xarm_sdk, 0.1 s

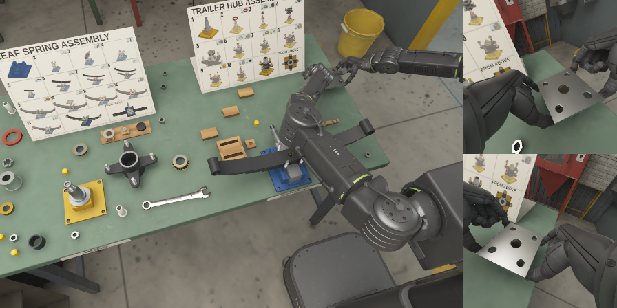R 680 -94 38, 0 43 -90, 100 0 0, 39, tips 10 3 105, 12 73 105, 5 37 60, -8 34 54, -18 33 49. L 680 -1 38, 0 -42 -91, -100 0 0, 38, tips 11 -4 105, 12 -73 105, 6 -37 61, -8 -34 54, -18 -33 49. Base. Camera -19 593 988, 45 -17 -88, -30 -95 3
right.set_servo_cartesian([679.8, -94.0, 38.1, -179.8, -25.2, 89.8])
right.set_gripper_position(412)
right.move_thumb(10.5, 3.4, 104.8)
right.move_index(11.7, 73.4, 105.4)
right.move_middle(5.4, 36.8, 60.5)
right.move_ring(-8.1, 33.9, 54.3)
right.move_little(-18.1, 32.9, 49.1)
left.set_servo_cartesian([679.7, -1.4, 38.0, -179.8, -24.9, -90.0])
left.set_gripper_position(404)
left.move_thumb(10.9, -3.9, 104.5)
left.move_index(11.9, -73.1, 105.5)
left.move_middle(5.6, -36.6, 61.1)
left.move_ring(-8.0, -33.6, 54.2)
left.move_little(-17.5, -33.2, 48.8)
base.move(0.0, 0.0, 0.0)

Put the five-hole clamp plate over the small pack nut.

right.set_servo_cartesian([679.6, -92.5, 45.9, -179.8, -25.4, 90.0])
right.set_gripper_position(417)
right.move_thumb(12.4, 3.2, 104.9)
right.move_index(12.7, 73.0, 105.5)
right.move_middle(5.4, 36.8, 61.3)
right.move_ring(-8.1, 34.0, 54.2)
right.move_little(-17.9, 32.9, 49.0)
left.set_servo_cartesian([679.6, -2.6, 45.8, -179.8, -25.0, -90.1])
left.set_gripper_position(400)
left.move_thumb(12.6, -3.9, 105.1)
left.move_index(12.9, -72.8, 105.6)
left.move_middle(5.6, -36.4, 61.3)
left.move_ring(-8.1, -33.6, 54.4)
left.move_little(-17.3, -33.2, 48.6)
